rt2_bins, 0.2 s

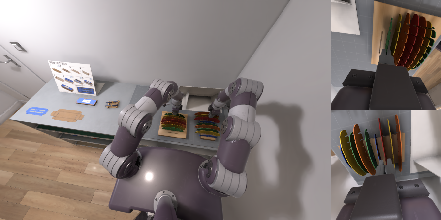R 501 -283 113, -1 0 -100, 100 0 -1, 10. L 489 0 100, 0 1 -100, -100 1 0, 1. Base. Camera 14 9 873, 54 8 -84, 15 -99 0

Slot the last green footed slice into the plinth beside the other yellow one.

0 128 128 128 128 128 128 228 128 127 125 128 128 128 254 128 128 128
